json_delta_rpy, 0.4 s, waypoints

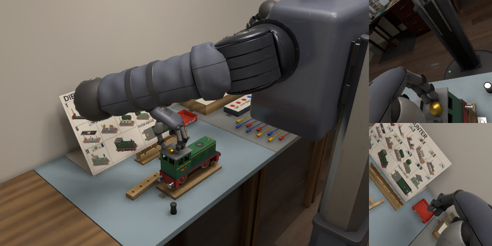R 440 -300 332, 0 0 -100, 94 34 0, 78, tips 15 0 124, 24 93 126, 7 93 126, -10 40 66, -21 39 59. L 405 80 170, -2 0 -100, 90 44 -2, 29, tips 15 -25 124, 24 -69 126, 6 -69 125, -10 -41 63, -22 -40 56. Base. Camera -257 766 774, 58 -66 -48, -75 -66 0

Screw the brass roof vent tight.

{"right": {"position": {"x": -0.8, "y": 0.7, "z": -0.2}, "rotation": {"roll": 0.0, "pitch": -0.1, "yaw": 0.5}, "thumb": {"thumb_x": 0.1, "thumb_y": -0.6, "thumb_z": 0.0}, "index": {"index_x": 0.0, "index_y": -0.3, "index_z": 0.0}, "middle": {"middle_x": 0.1, "middle_y": 0.0, "middle_z": 0.0}, "ring": {"ring_x": -0.1, "ring_y": 0.0, "ring_z": -0.8}, "little": {"little_x": 0.2, "little_y": 0.1, "little_z": -0.3}}, "left": {"position": {"x": -3.0, "y": -2.6, "z": 2.0}, "rotation": {"roll": -0.7, "pitch": 0.2, "yaw": 46.9}, "thumb": {"thumb_x": 0.2, "thumb_y": -0.8, "thumb_z": 0.0}, "index": {"index_x": 0.1, "index_y": 0.8, "index_z": 0.0}, "middle": {"middle_x": 0.0, "middle_y": -0.6, "middle_z": -0.6}, "ring": {"ring_x": 0.0, "ring_y": 0.0, "ring_z": 2.0}, "little": {"little_x": 0.9, "little_y": 1.0, "little_z": 3.3}}}
